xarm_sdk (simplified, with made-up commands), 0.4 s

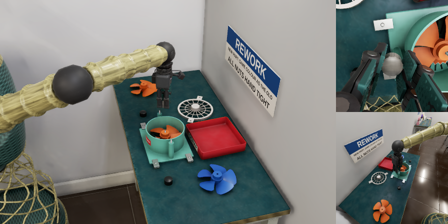R 779 -261 134, -1 -1 -100, -52 -86 1, 26. Camera 319 -1510 1025, 29 76 -58, 93 -36 0
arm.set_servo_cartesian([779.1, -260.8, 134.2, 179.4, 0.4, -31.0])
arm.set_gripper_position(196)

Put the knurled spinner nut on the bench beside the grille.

arm.set_servo_cartesian([802.7, -184.1, 92.0, 179.6, -0.2, -48.3])
arm.set_gripper_position(168)
